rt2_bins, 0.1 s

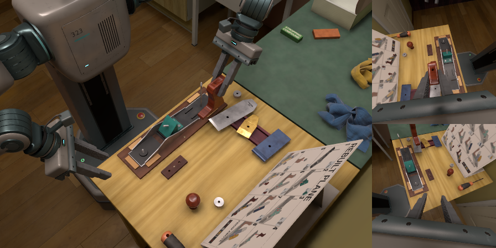R 469 -245 193, 25 44 -86, 87 -50 0, 46. L 508 145 201, 0 -50 -87, -100 1 -1, 26. Base. Camera 906 -346 959, -41 37 -83, 70 72 -3

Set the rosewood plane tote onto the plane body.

0 128 128 128 128 128 128 163 123 133 134 128 128 129 255 128 128 128
